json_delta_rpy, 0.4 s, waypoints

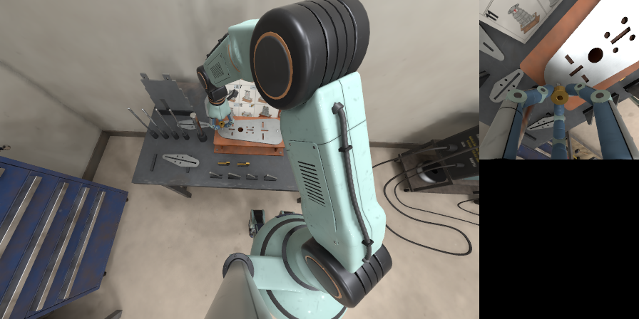R 435 315 898, 0 0 -100, -95 -31 0, 22, tips 0 -18 146, 17 10 147, -17 10 146. Base. Camera 29 213 1500, 37 2 -93, 5 -100 0

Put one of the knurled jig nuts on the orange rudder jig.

{"arm": {"position": {"x": 1.9, "y": 1.1, "z": -9.7}, "grip": 0.05, "thumb": {"thumb_x": 1.0, "thumb_y": 9.0, "thumb_z": -4.0}, "index": {"index_x": -10.0, "index_y": -9.0, "index_z": -5.0}, "middle": {"middle_x": 8.7, "middle_y": -4.4, "middle_z": -4.0}}, "base": {"forward": 0.0, "left": 0.1, "turn_left": 0.0}}
